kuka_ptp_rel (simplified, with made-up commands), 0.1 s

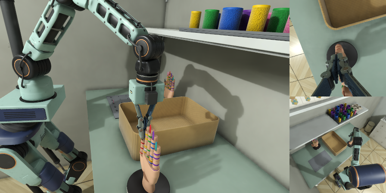R joints 23 36 -20 86 13 61 34, 474 -326 198, 0 0 -100, 98 18 0, 1. Torso joints 351. Base. Camera 377 -792 531, 18 90 -39, 98 -17 6

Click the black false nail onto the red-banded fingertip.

PTP_REL {A1 0.06, A2 0.21, A3 0.05, A4 0.07, A5 0.07, A6 -0.25, A7 -0.08}
GRIP(0.0)
